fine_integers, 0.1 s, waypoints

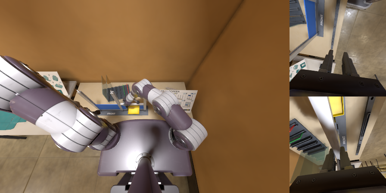R 396 203 948, 0 51 -86, -100 0 0, 17. L 172 384 1191, 3 22 -98, -100 -1 -4, 28. Base. Head 0 62. Camera 6 2 1833, 47 0 -88, 0 -100 0
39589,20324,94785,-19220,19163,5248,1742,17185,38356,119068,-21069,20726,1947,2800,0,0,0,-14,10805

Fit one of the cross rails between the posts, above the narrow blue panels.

39410,20217,94691,-19228,19176,5251,4643,17189,38294,119079,-21065,20744,2034,2800,10,35,1,9,10792
